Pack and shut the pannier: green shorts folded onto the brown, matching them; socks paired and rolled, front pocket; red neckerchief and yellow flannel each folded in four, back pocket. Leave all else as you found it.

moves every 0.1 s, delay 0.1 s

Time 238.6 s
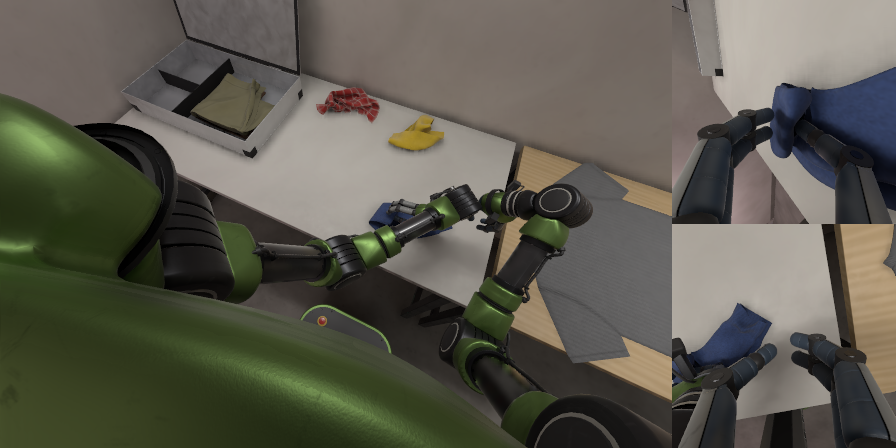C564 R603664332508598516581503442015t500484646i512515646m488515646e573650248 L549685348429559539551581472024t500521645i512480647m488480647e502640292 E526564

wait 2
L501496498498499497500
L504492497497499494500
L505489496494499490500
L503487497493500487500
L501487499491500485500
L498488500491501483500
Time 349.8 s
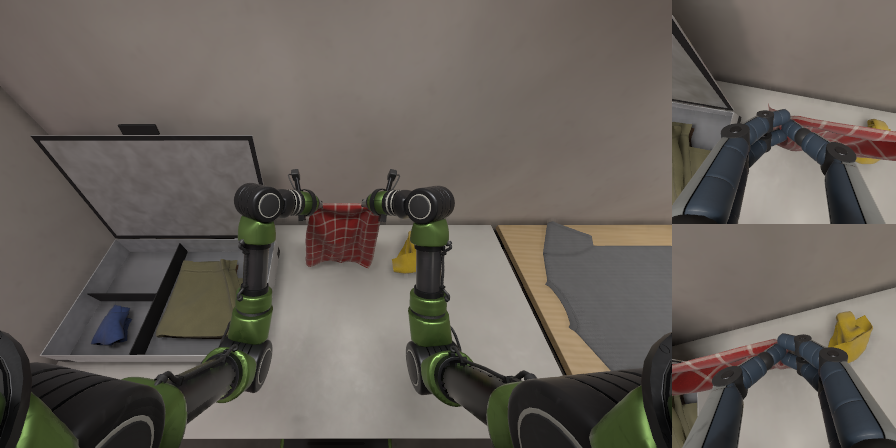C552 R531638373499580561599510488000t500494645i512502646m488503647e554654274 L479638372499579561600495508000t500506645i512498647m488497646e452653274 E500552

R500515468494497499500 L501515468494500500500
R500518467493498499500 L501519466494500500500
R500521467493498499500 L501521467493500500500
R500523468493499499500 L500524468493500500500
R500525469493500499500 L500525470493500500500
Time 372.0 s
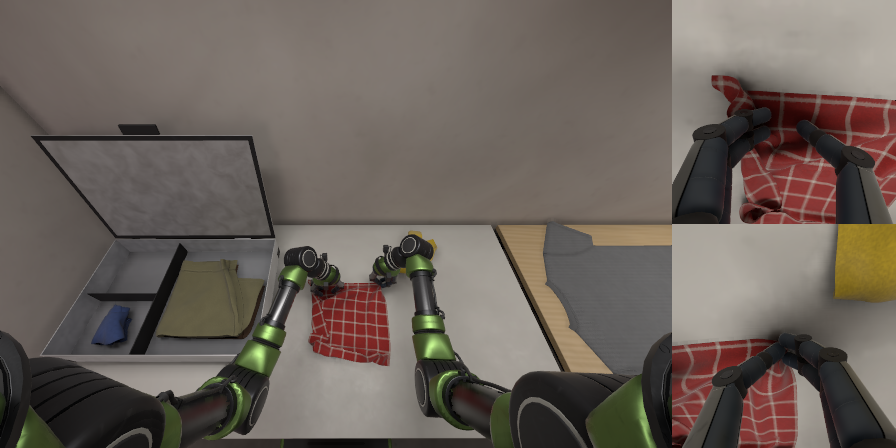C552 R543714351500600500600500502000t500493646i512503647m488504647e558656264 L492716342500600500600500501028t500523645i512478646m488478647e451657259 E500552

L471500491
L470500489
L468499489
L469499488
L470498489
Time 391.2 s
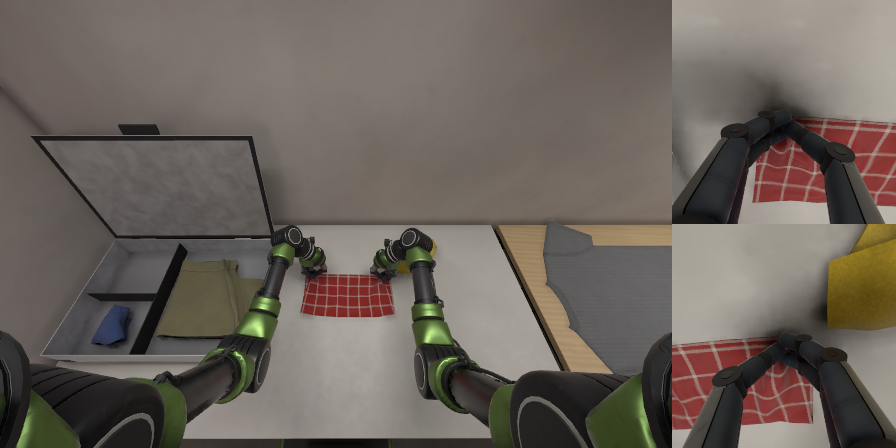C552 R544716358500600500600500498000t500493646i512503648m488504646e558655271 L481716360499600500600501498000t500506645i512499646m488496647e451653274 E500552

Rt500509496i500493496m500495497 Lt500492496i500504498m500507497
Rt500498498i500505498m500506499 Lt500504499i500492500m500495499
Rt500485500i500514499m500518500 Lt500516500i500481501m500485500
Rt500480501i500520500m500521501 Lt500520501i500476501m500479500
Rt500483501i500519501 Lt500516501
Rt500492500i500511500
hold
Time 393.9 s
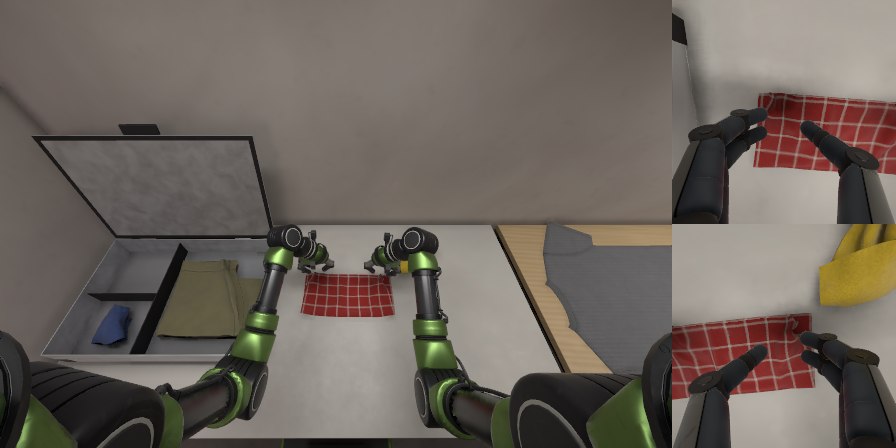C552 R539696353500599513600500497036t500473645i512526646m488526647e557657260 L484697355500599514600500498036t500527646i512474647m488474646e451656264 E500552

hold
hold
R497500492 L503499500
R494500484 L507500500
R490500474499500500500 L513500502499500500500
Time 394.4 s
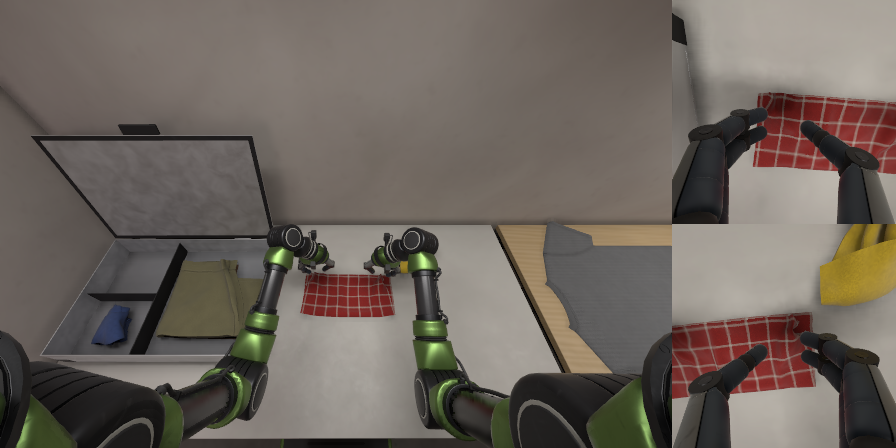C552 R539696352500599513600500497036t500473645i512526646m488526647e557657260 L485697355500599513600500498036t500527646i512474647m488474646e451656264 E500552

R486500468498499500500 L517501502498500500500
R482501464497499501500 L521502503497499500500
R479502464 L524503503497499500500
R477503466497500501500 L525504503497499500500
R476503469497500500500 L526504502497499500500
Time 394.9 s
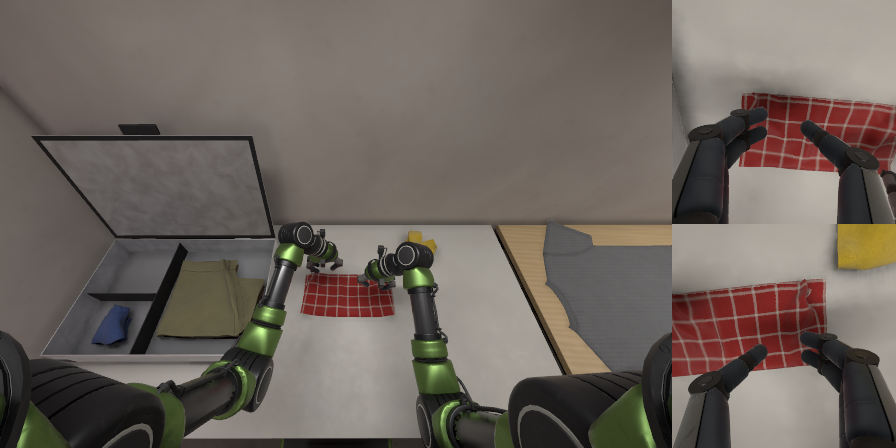C552 R532697338499599510600501498036t500473645i512526646m488526647e557659247 L493698356500600510600500499036t500527646i512474647m488474646e454655269 E500552

R473504474496500500500 L527506502497500500500
R470507478496500500500 L529508502497500500500
R465512482496500500500 L532512502496501500500
R462518484496500500500 L533516501496501499500
R464523488496500501500 L530520501496501499500
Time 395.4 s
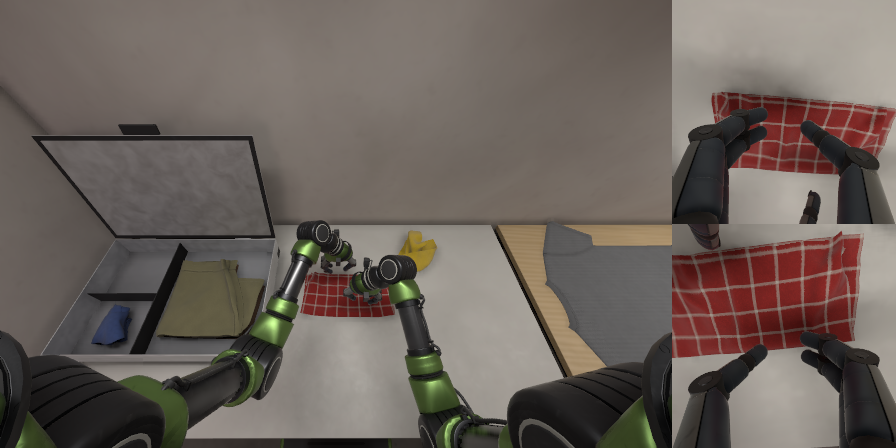C552 R521700330500600505600500498036t500473645i512526646m488526647e557659243 L504701358499600505600501499036t500527646i512474647m488474646e457653273 E500552

R470527491496500501500 L524523500496501499500
R481529495497500501500 L515525500
R491529497 L507526499
R497525498 L502524499500500500500
R499520498 L500520499
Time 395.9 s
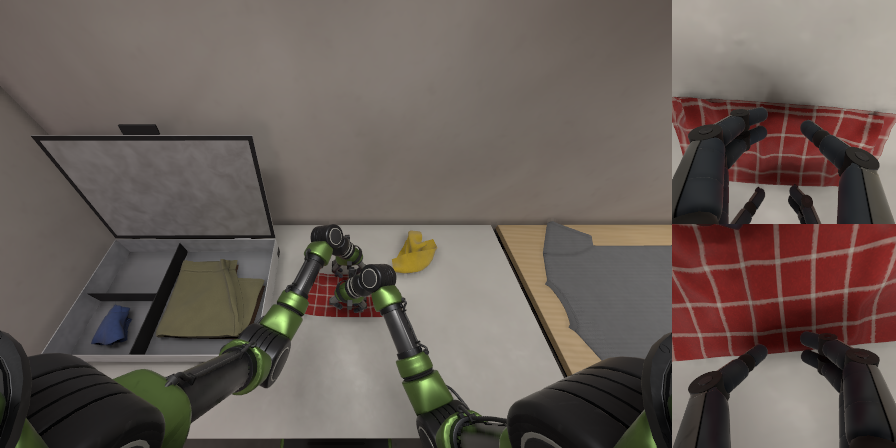C552 R511713327500600501600500498036t500473645i512526646m488526647e557659244 L512712358500600500600500498036t500527646i512474647m488474646e461651278 E500552

R500512499500500500500 L500512499
L500506499
hold
hold
hold
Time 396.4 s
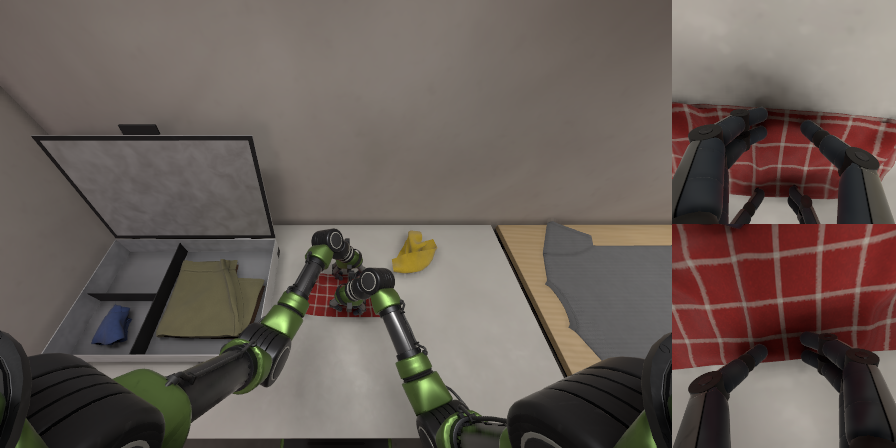C552 R511716327500600501600500498036t500473645i512526646m488526647e557659244 L512716358500600500600500498036t500527646i512474647m488474646e461651278 E500552

hold
R500500499
R500501499 L500501499
R500502499 L500502499
R499503499 L500503499
R499503499 L500503499
R499503499 L500503499
L499503499
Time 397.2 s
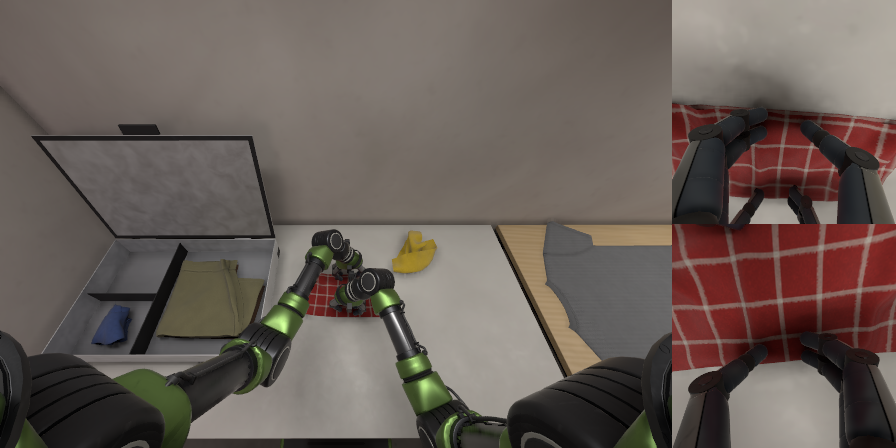C552 R511717327500600501600500498036t500473645i512526646m488526647e557659244 L512717358500600501600500498036t500527646i512474647m488474646e461650279 E500552

hold
R500502499
Rm500499500
hold
Lt500501500
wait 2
Rt500505500i500495500m500495500 Lt500496500i500504500m500504500
L500502499
Lt500496500i500504500m500504500
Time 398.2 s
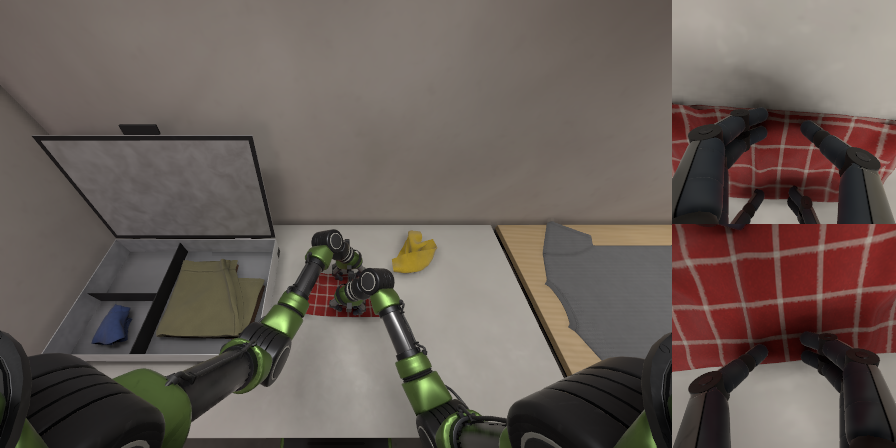C552 R511717327500600501600500498032t500475645i512524646m488524646e557659245 L512717358500600501600500498033t500526645i512476646m488476646e462650279 E500552

Rt500505500i500496500m500496500 Lt500496500i500504500m500504500
Ri500496500m500496500 Lt500496501i500504501m500504501
Rt500504500i500496500m500496500 Li500504501m500504501
Rt500504500i500496500m500496500 Lt500496500i500504500m500504500
R500503498t500504500i500496500m500496500 L499502499t500495500i500506500m500505500
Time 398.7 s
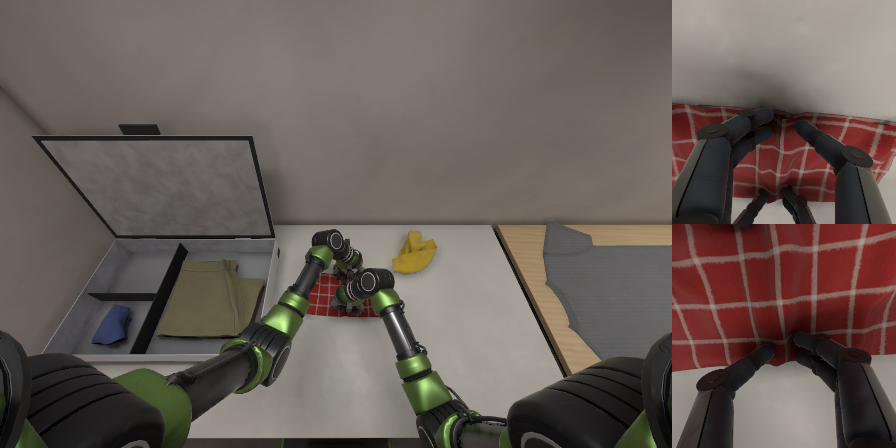C552 R511717327499600501600501498021t500481645i512519646m488519646e557659245 L512717358500600501600500498023t500521646i512481647m488481647e462650279 E500552

Rt500504500i500496500m500496500 Lt500495500i500506500m500505500
Rt500504500i500496500m500496500 Lt500495500i500505500m500505500
R501502499t500504500i500496500m500496500 Lt500495500i500505500m500505500
Rt500504500i500496500m500496500 Lt500495500i500505500m500505500
R501502499t500504500i500496500m500496500 Lt500495500i500505500m500505500
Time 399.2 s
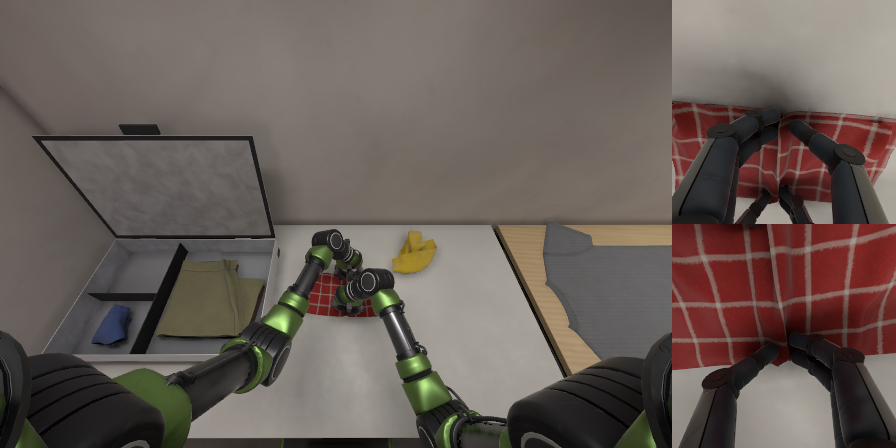C552 R511717327499600501600501498012t500485645i512514646m488514646e557659245 L512717358500600501600500498009t500514645i512488647m488487647e462650279 E500552

Rt500504500i500496500m500496500 Lt500495500i500505500m500505500
Rt500505500i500495500m500496500 Lt500495500i500505500m500505500
Rt500505500i500495500m500496500 Lt500495500i500505500m500506500
Rt500505500i500495500m500495500 Lt500500499i500506500m500506500
Rt500500499i500494500m500495500 Lt500500499i500507499m500507499
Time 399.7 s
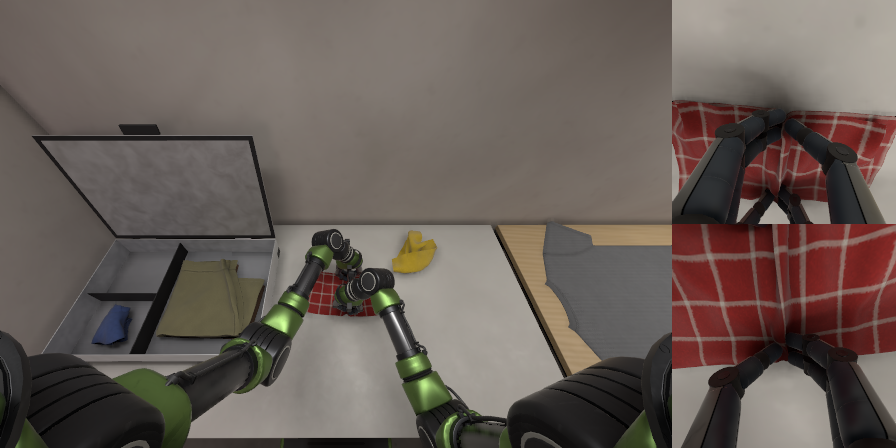C552 R511716327499600501600501498003t500490646i512509647m488510647e557659245 L512716358500600501600500498000t500509646i512494648m488492648e462650279 E500552

Rt500500499i500496499m500495500 Lt500494498i500504498m500504498
R500502498i500498499m500494500 Lt500488496i500506496m500507496
R500502498m500494500 L500502499t500484493i500509495m500510495
Ri500498499m500499499 Lt500484493i500511495m500511495
Rt500507498i500493498m500496498
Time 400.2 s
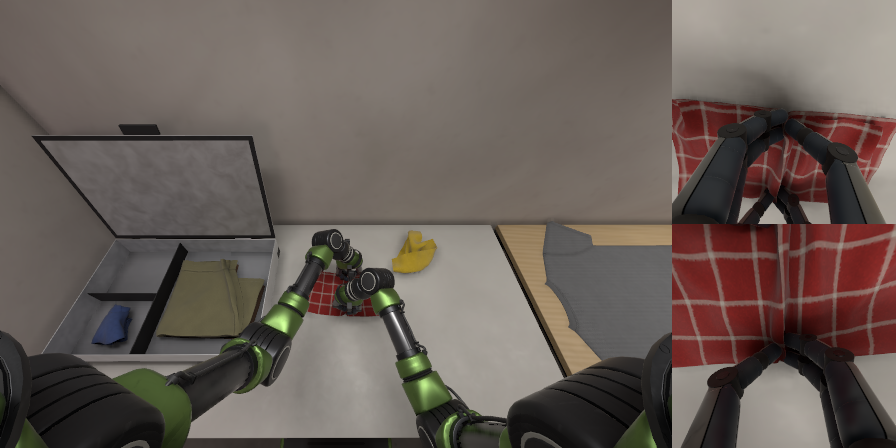C552 R511716327500600501600500498000t500488646i512508647m488504647e557659245 L512717358500600501600500498000t500507645i512498646m488495647e461650279 E500552

Rt500511495i500490496m500493496 Li500507496
Rt500514494i500488495m500490495
L499502499
Li500506497
hold
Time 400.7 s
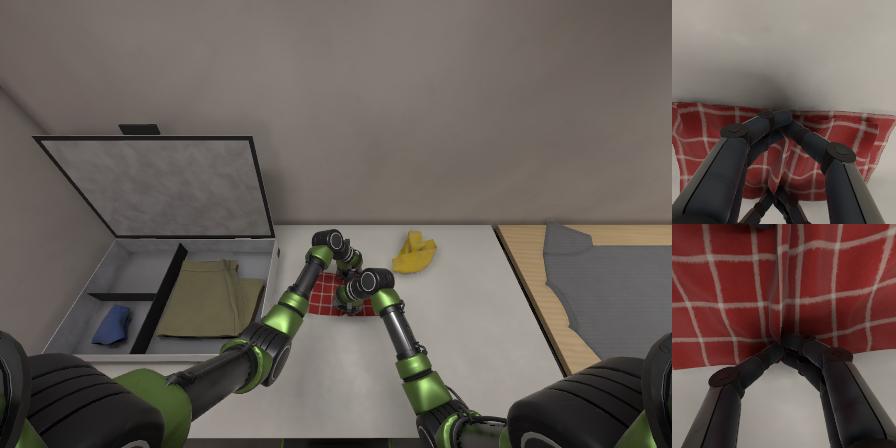C552 R511716327500600501600500498000t500491645i512506647m488504646e557659245 L512717358500600500600500498000t500507645i512500645m488494647e462650279 E500552

R500503498
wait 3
R500499498500500501500 L499499499
R500495498 L499495499501500500500
R500490498501500502500 L499489499502499500500
R500484498501500503500 L499483499503499500500
R500480498502501504500 L500479498504499500500
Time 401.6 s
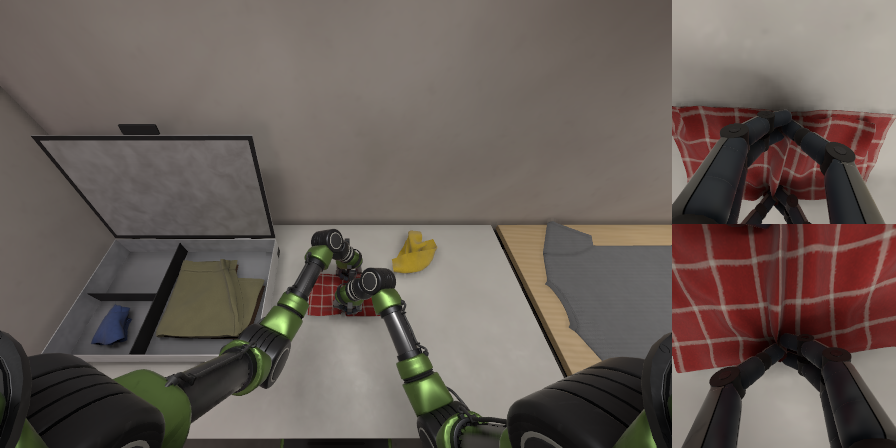C552 R511714326498600502600502498000t500492645i512504646m488504646e557659243 L512714358500600502600500498000t500506645i512499645m488495647e461651277 E500552

R500478498502501504500 L500477498504499500500
R500479498502501504500 L500478498504499500500
R500480499 L499481499504499500500
R501484499501501503500 L499485499
R500488499 L499488499502499500500
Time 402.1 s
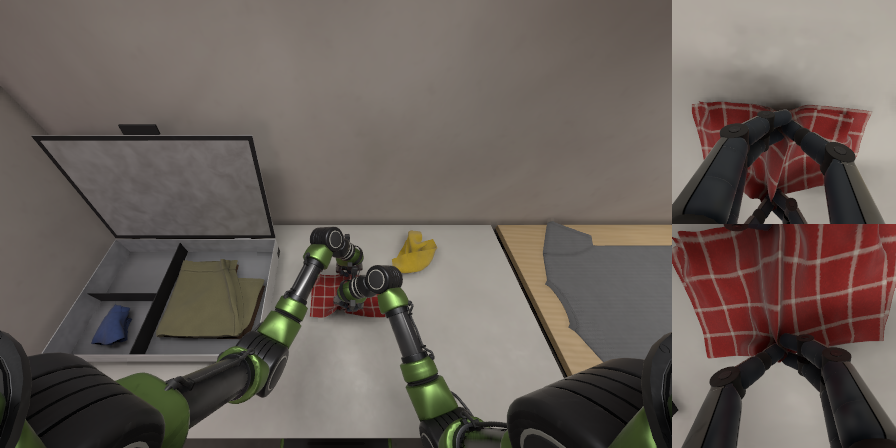C552 R511706327493600504600507497000t500492645i512504646m488504646e558659241 L512706358500600507600500499000t500506645i512499645m488495647e460652275 E500552

hold
L500496499
hold
hold
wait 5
R500492499502500501500 L499492499502500500500
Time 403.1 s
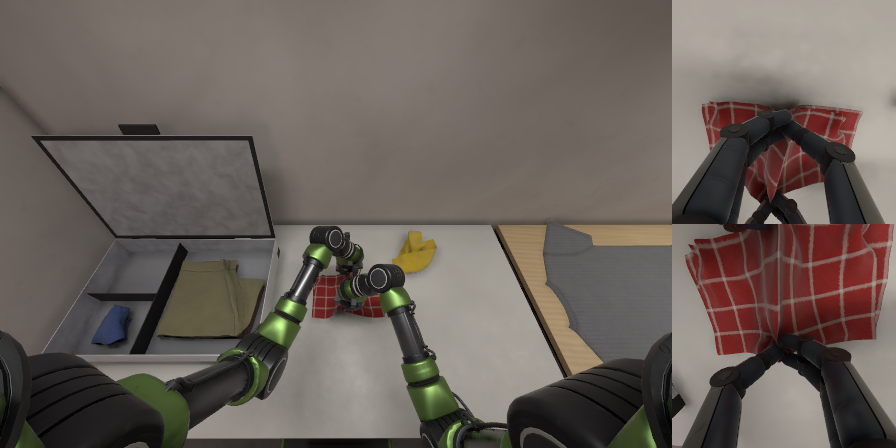C552 R511704326491600504600509496000t500492645i512504646m488504646e558659241 L512704357500600508600500500000t500506645i512499645m488495647e460653274 E500552

R500484499502501502500 L499484499503499500500
R500474499504502504500 L500474499505499500500
R500467500504502505500 L500466499506498500500
R500461501505503506500 L500461500507497500500
R500458502506503507500 L499458501508497500500
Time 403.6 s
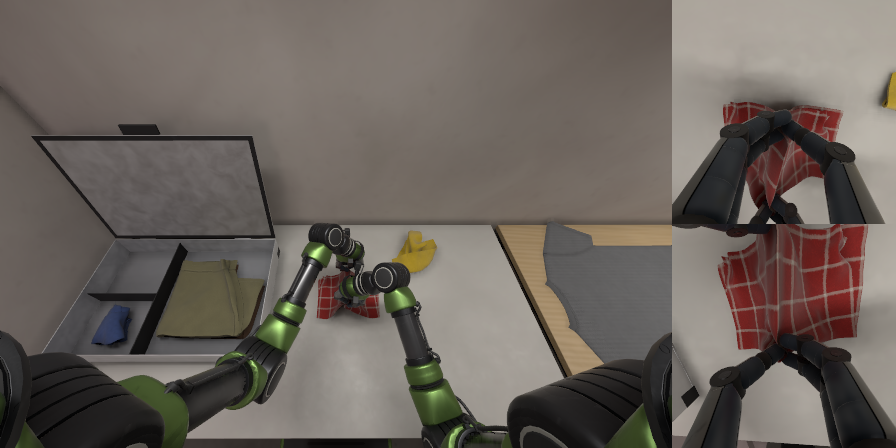C552 R511694327486599509599514495000t500492645i512504646m488504646e558659239 L512694358500599515600500502000t500506645i512499645m488495647e459653271 E500552

R500458502506503507500 L499458501508497499500
R500459502506503507500 L499459501508497499500
R500462503506503507500 L499462502508497499500
R500465504506503507500 L498465503508497500500
R498468504505503506500 L496469503507497500500
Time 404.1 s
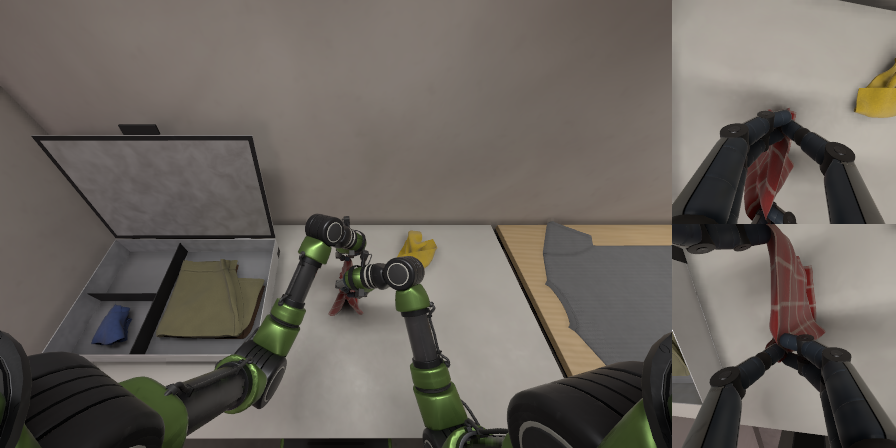C552 R511678329477596518597525492000t500492645i512504646m488504646e558659238 L511678359500597526600498506000t500506645i512499645m488495647e459654270 E500552

R495471505504502505500 L495471504506497500500
R491472506503502504500 L491472505505498499500
R486473507503502504500 L486473507505498499500
R481474508502502504500 L480474508504498499500
R476475509502501504500 L475475509504498500500
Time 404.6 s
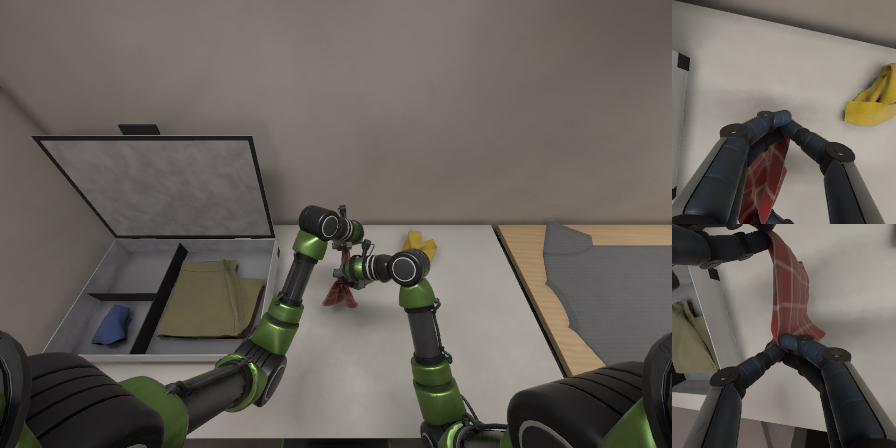C552 R507666332471593524594531490000t500492645i512504646m488504646e557659242 L507666362500594533600497509000t500505645i512499645m488494647e459654271 E500552

R472477510502501503500 L471476510504498500500
R468478512503501503500 L467478512504499500500
R464479512503502503500 L463479513504499499500
R461480513503502504500 L460480514504498499500
R458481514503502504500 L456482514504498499500
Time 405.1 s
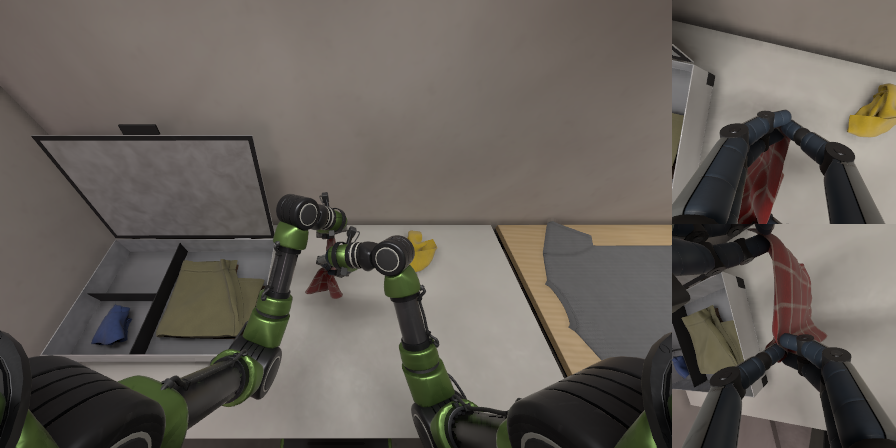C552 R494657337468591527593536489000t500492645i512504646m488504646e554658251 L494657367500592539599495511000t500505645i512499645m488494647e456653274 E500552

R456484514502502504500 L454484515504498500500
R457487514502501504500 L455487515504499500500
R460489513502501503500 L459489514504499500500
R467492510502501503500 L467493511
R475494507 L475495508502499500500
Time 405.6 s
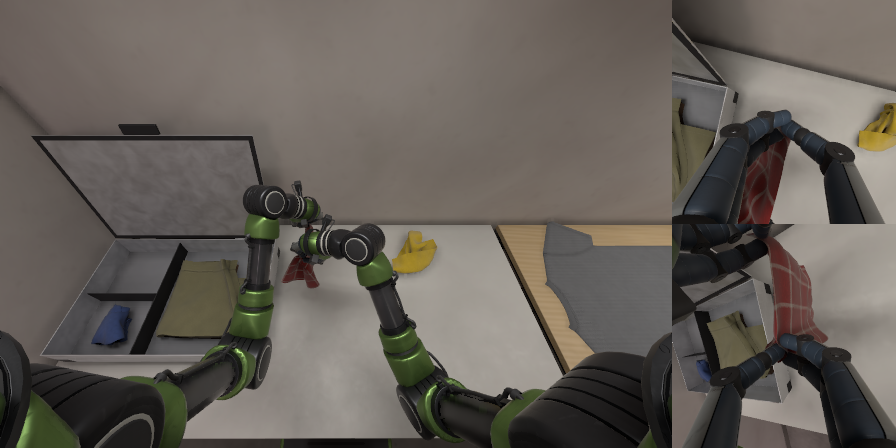C552 R477652343465589530591540488000t500492645i512504646m488504646e548657260 L477652373500590543599494513000t500505645i512499645m488494647e451652276 E500552

R486497503 L485497504
hold
R499499499
hold
hold
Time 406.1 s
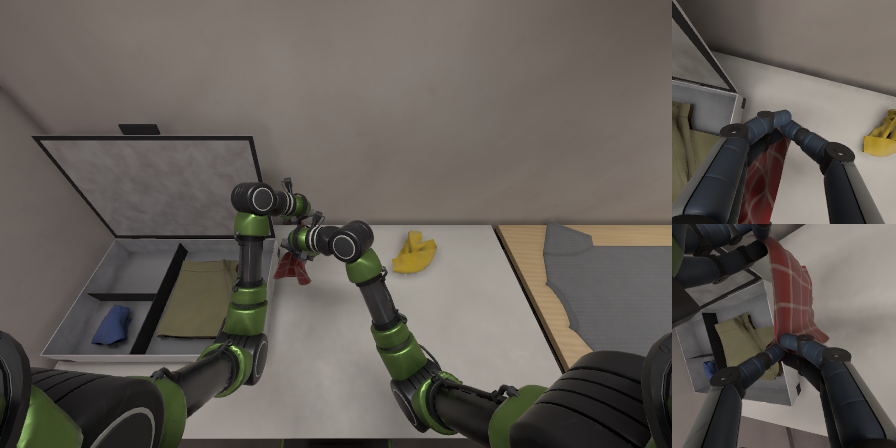C552 R473652344464588530590541488000t500492645i512504646m488504646e546656262 L473652374500590544599494513000t500505645i512499645m488494647e450652277 E500552

hold
hold
R501499498
hold
hold
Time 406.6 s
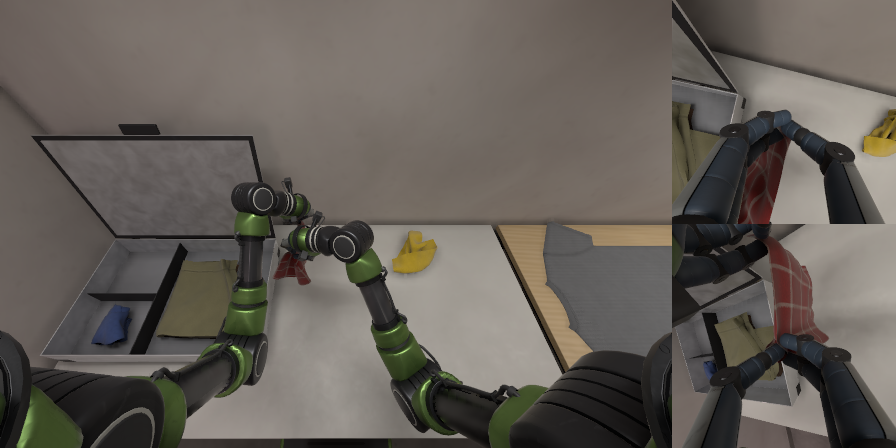C552 R474652344464588530590541488000t500492645i512504646m488504646e547656262 L473652374500590544599494513000t500505645i512499645m488494647e450652277 E500552

hold
hold
hold
hold
hold
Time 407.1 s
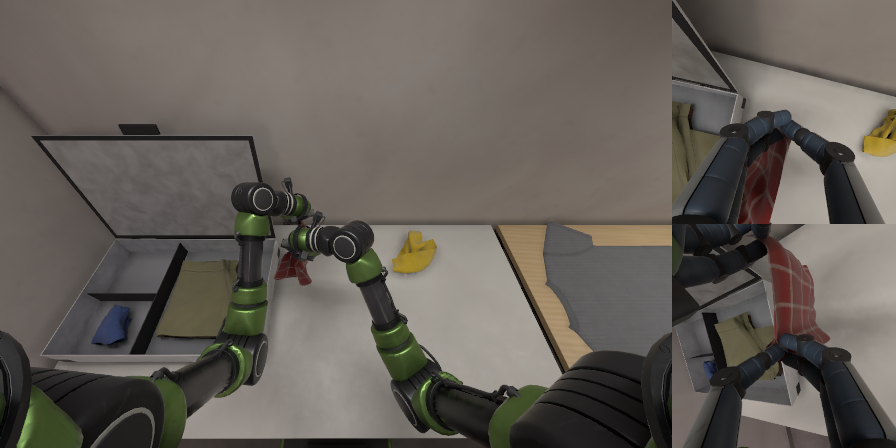C552 R474652344464588530590541488000t500492645i512504646m488504646e547656262 L473652374500590544599494513000t500505645i512499645m488494647e450652277 E500552

hold
hold
hold
B500503500
B500510500
B500519500
